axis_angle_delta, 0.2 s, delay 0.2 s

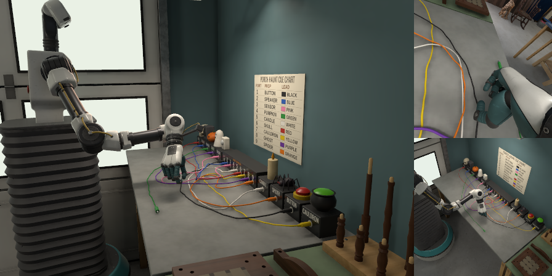R 398 -578 45, 20 -7 -98, -61 -79 -7, 12, tips 18 28 106, 18 66 108, 6 44 74, -10 40 66, -21 39 59. Base. Camera 22 -1608 419, 41 89 -19, 91 -42 -2

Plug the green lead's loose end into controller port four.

position: -5.6 -4.6 -0.6; rotation: -0.12 0.04 -0.99 16.7; thumb: 0.0 0.0 0.0; index: 0.0 0.0 0.0; middle: 0.0 0.0 0.0; ring: 0.0 0.0 0.0; little: 0.0 0.0 -0.1
base: 0.0 0.0 0.0
